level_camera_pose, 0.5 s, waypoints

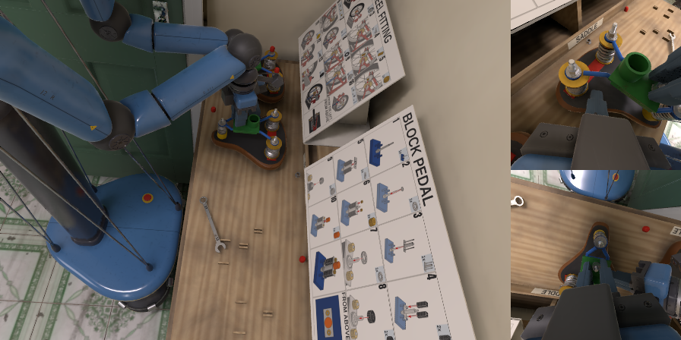R 34 735 610, 0 100 0, -36 0 93, 17. L 91 799 659, 35 68 -65, -88 1 -47, 0. Base. Camera 865, 9 85 52, 99 -11 0
R509684403500600500464500593017 L523700415535568435412501453000 B500500500

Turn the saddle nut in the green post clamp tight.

R509684403500600500473500596007 L522701415534568436412500453000
